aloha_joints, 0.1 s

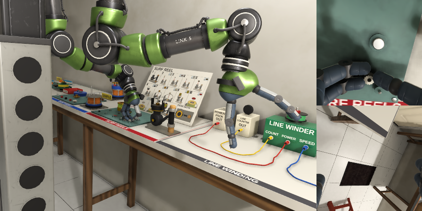R joints 61 -12 118 -8 -111 -2, 235 -555 185, 19 -55 -82, 46 -68 56, 126, tips 0 -75 146, 12 74 147, -12 74 147. L joints -3 -2 77 41 -78 83, 430 134 3, 0 0 -100, 0 -100 0, 6, tips 0 13 129, 12 -7 130, -12 -12 131. Torso joints 788. Base. Camera -327 -747 338, 72 67 -21, 69 -72 7
[-0.044, -0.029, 1.353, 0.721, -1.353, 1.441, 0.05, 0.000, 0.013, 0.129, 0.012, -0.007, 0.130, -0.012, -0.012, 0.131, 1.062, -0.212, 2.066, -0.134, -1.945, -0.037, 1.00, 0.000, -0.075, 0.146, 0.012, 0.074, 0.147, -0.012, 0.074, 0.147, 0.788, 0.000, 0.000, 0.000]

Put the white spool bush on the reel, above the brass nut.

[-0.046, -0.041, 1.394, 0.717, -1.374, 1.462, 0.02, 0.000, 0.012, 0.128, 0.012, -0.007, 0.130, -0.012, -0.009, 0.130, 1.063, -0.212, 2.067, -0.134, -1.945, -0.038, 1.00, 0.000, -0.075, 0.146, 0.012, 0.074, 0.147, -0.012, 0.074, 0.147, 0.789, 0.000, 0.000, 0.000]
